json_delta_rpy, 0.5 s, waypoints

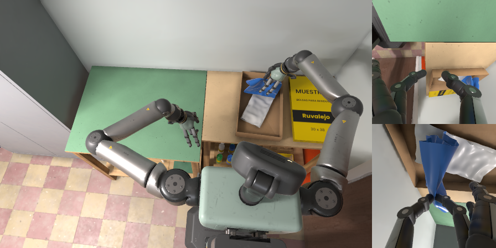R 747 -154 989, 23 39 -89, -97 9 -21, 0, tips 0 -9 146, 23 78 145, 0 8 149, -23 77 145. L 451 203 972, 16 -42 -89, 98 0 18, 30, tips 0 25 145, 23 -102 129, 0 -23 147, -23 -102 129. Base. Camera -92 132 2150, 42 10 -90, 9 -99 -6

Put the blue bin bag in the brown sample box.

{"right": {"position": {"x": -109.2, "y": 8.3, "z": -104.6}, "rotation": {"roll": 1.1, "pitch": 9.1, "yaw": -0.3}, "thumb": {"thumb_x": 0.0, "thumb_y": 14.9, "thumb_z": -6.6}, "index": {"index_x": 0.0, "index_y": 0.1, "index_z": -0.1}, "middle": {"middle_x": 0.0, "middle_y": -23.4, "middle_z": -11.6}, "ring": {"ring_x": 0.0, "ring_y": 0.1, "ring_z": -0.1}}, "left": {"position": {"x": -0.2, "y": -0.2, "z": 0.1}, "thumb": {"thumb_x": 0.0, "thumb_y": -0.2, "thumb_z": 0.0}, "index": {"index_x": 0.0, "index_y": -0.1, "index_z": -0.1}, "middle": {"middle_x": 0.0, "middle_y": -0.3, "middle_z": 0.0}, "ring": {"ring_x": 0.0, "ring_y": 0.1, "ring_z": 0.1}}, "base": {"forward": 0.0, "left": 0.1, "turn_left": 0.0}}
